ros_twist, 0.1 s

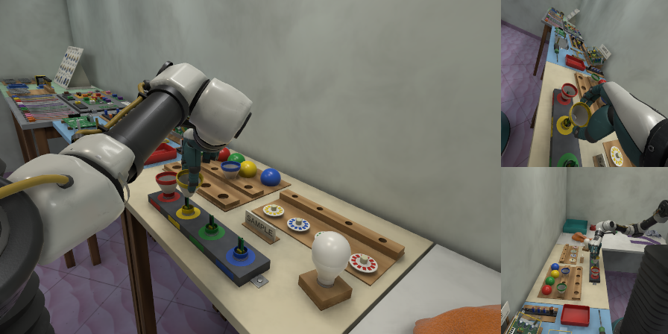R 407 -246 113, 4 26 -96, 62 75 23, 48, tips 15 14 124, 24 77 126, 6 77 125, -10 43 56, -22 42 51. Base. Camera 24 -666 372, 75 53 -39, 59 -80 4

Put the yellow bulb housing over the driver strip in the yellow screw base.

twist: {linear: {x: -0.002, y: 0.003, z: -0.010}, angular: {x: 0.06, y: 0.01, z: 0.00}}
gripper: {position: 0.033}
thumb: {thumb_x: 0.000, thumb_y: 0.000, thumb_z: 0.000}
index: {index_x: 0.000, index_y: 0.000, index_z: 0.000}
middle: {middle_x: 0.000, middle_y: 0.000, middle_z: 0.000}
ring: {ring_x: 0.000, ring_y: 0.000, ring_z: 0.000}
little: {little_x: 0.000, little_y: 0.000, little_z: 0.000}
cmd_vel: {linear: {x: 0.000, y: 0.000}, angular: {z: 0.00}}
